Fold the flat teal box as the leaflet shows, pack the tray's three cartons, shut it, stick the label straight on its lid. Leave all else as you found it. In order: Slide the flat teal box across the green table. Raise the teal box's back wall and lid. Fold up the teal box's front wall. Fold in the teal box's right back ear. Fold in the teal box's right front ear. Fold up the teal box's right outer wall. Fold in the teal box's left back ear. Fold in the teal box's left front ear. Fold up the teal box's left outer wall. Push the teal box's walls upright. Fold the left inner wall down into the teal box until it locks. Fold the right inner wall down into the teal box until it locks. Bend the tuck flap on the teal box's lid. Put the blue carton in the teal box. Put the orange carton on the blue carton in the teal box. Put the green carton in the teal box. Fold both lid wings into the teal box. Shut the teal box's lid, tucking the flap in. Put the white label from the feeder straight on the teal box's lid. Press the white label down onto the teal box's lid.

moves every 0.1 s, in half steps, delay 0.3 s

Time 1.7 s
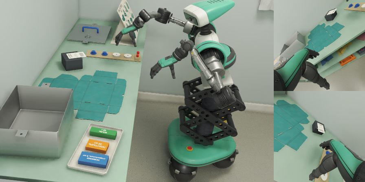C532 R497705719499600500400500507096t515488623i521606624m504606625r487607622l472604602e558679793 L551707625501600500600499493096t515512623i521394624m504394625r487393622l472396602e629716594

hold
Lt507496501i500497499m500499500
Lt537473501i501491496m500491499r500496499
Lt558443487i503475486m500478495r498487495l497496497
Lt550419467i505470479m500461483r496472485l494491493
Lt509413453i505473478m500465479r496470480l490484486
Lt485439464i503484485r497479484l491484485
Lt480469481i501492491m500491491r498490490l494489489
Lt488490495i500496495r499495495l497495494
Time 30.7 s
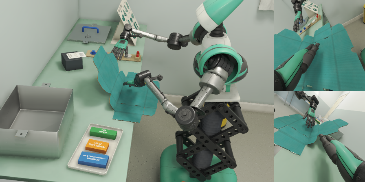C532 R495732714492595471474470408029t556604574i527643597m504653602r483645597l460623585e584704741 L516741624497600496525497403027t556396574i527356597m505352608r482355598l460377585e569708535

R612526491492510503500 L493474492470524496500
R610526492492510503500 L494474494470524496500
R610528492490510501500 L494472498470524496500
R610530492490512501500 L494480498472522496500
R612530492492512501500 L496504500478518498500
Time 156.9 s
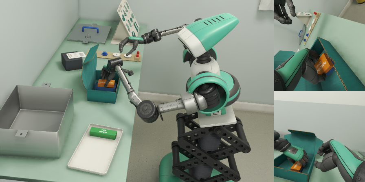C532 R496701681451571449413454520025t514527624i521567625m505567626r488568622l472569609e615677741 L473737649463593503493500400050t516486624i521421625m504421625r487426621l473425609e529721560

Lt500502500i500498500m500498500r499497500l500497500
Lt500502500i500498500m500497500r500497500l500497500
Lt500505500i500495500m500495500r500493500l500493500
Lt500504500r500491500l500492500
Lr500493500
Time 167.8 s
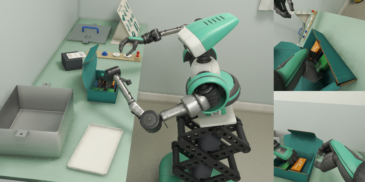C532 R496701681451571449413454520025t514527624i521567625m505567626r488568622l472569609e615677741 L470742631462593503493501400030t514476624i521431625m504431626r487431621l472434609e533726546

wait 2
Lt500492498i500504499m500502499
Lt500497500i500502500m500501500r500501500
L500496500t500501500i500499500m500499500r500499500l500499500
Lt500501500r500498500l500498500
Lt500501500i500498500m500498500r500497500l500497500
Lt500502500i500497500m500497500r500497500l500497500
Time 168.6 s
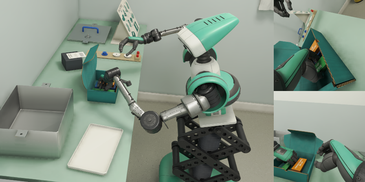C532 R496701681451571449413454520025t514527624i521567625m505567626r488568622l472569609e615677741 L471742631463593503493501400032t515477624i521430626m504431626r487431622l472434609e533727546

Lt500504500i500495500m500495500r500495500l500494500
Ll500490500
Lt500502500r500497500l500492500
hold
hold
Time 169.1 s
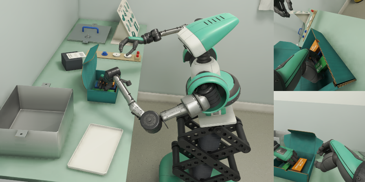C532 R496701681451571449413454520025t514527624i521567625m505567626r488568622l472569609e615677741 L470742631463593503493501400040t514481624i521426626m504426626r487426622l473428609e533726546

hold
L502498500
hold
L500494498
L502478498
L504456499
L508430500
L510414500
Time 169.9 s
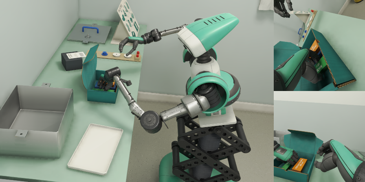C532 R496701681451571449413454520025t514527624i521567625m505567626r488568622l472569609e615677741 L471741631463593503493501400043t514482624i521424626m504425626r487424622l473422609e533726546

L510422500
L506444501
L502470500
hold
hold
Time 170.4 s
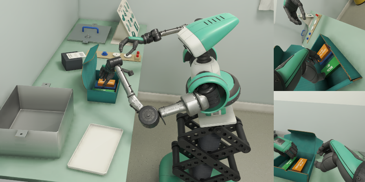C532 R496701681451571449413454520025t514527624i521567625m505567626r488568622l472569609e615677741 L473724631462593503493501400043t514482624i521424626m504425626r487424622l473422609e529718548

hold
L508488489505496497500
L513476474512490492500
L510470449524478484500
L502474429535468476500
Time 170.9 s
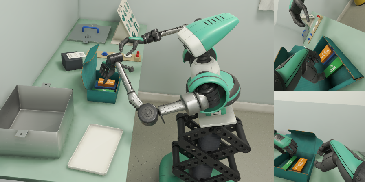C532 R496701681451571449413454520025t514527624i521567625m505567626r488568622l472569609e615677741 L473720630463593504494502400043t514482624i521424626m504425626r487424622l473422609e529718547

L498478418540462473500
L498480416542462474500
L498478418542462474500
L498478418540462473500
L500480418540462473500
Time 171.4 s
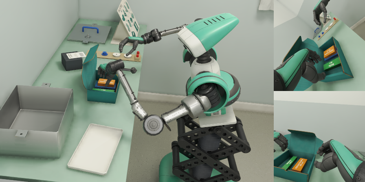C532 R496701681451571449413454520025t514527624i521567625m505567626r488568622l472569609e615677741 L475714613477594524524530408043t514482624i521424626m504424626r487424622l473422609e537726533

L500480418540462473500
L500482418540464473500
L500482418540464475500
L502482419540462475500
L502482419540462473500
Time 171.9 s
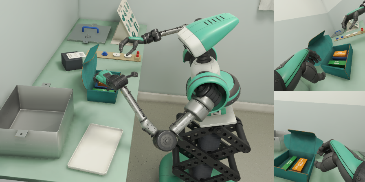C532 R496701681451571449413454520025t514527624i521567625m505567626r488568622l472569609e615677741 L475708593486584552562549438043t514482624i521424626m504424626r487424622l473422609e551734520

L502482419540464473500
L503482423540464475500
L502486437533470480500
L503490456524478484500
L500494478
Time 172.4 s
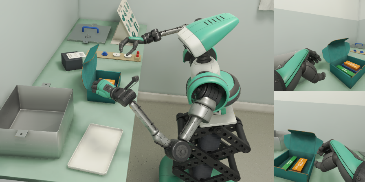C532 R496701681451571449413454520025t514527624i521567625m505567626r488568622l472569609e615677741 L475702573481564575587546482043t514482624i521424626m504424626r487424622l473422609e565740513

L499498494503496496500
hold
hold
hold
hold
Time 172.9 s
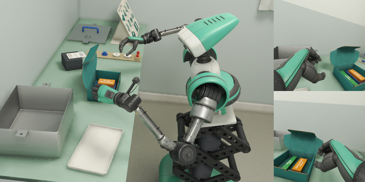C532 R496701681451571449413454520025t514527624i521567625m505567626r488568622l472569609e615677741 L475701567478557579591540497043t514482624i521424626m504424626r487424622l473422609e569742512

B500496500
B500485500
B499471500
B499459500
L502496511 B499456499
B500461499
B500474500
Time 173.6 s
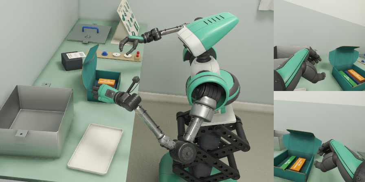C532 R496701688451571449413454520025t514527624i521567625m505567626r488568622l472569609e616677751 L476701574478557579591540497043t514482624i521424626m504424626r487424622l473422609e570742523

B500489500
hold
hold
hold
hold
